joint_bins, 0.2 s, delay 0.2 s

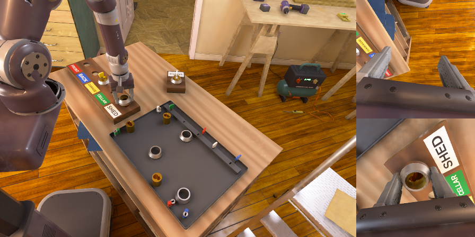R joints 29 41 49 83 1 7 -42, 352 -353 871, 0 0 -100, -21 98 0, 56. L joints -24 11 23 117 0 30 24, 346 59 1100, 0 0 -100, 0 100 0, 94. Torso joints 850. Base. Camera -358 -466 1555, 64 -13 -76, -11 -99 7

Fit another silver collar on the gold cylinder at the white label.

128 132 128 125 128 127 128 123 128 128 128 128 128 128 128 255 128 128 128 128
